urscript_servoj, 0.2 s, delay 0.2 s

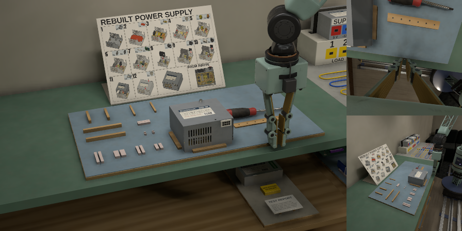R joints -4 43 100 0 37 65, 817 59 34, -1 0 -100, -87 -49 1, 14. Torso joints 67. Base. Camera 802 1435 816, 20 -86 -46, -98 -21 -3
servoj([-0.0752, 0.7447, 1.7539, -0.0005, 0.6493, 1.1377])
rq_move(235)
set_torso([0.067])
set_base([0.000, 0.000, 0.0000])

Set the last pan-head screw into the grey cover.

servoj([-0.0731, 0.7500, 1.7646, 0.0077, 0.6234, 1.1289])
